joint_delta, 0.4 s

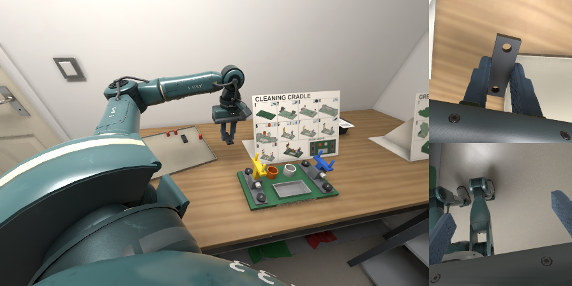R joints -4 124 30 113 131 -97 36, 329 -319 321, 0 0 -100, 0 -100 0, 110. L joints 103 73 -93 106 -84 98 97, 416 375 158, 1 1 -100, -90 44 0, 23. Torso joints 325. Base. Head 49 37. Camera 86 66 467, 52 61 -60, 76 -65 0

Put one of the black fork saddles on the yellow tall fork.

L540360514554570510663493 B500500500
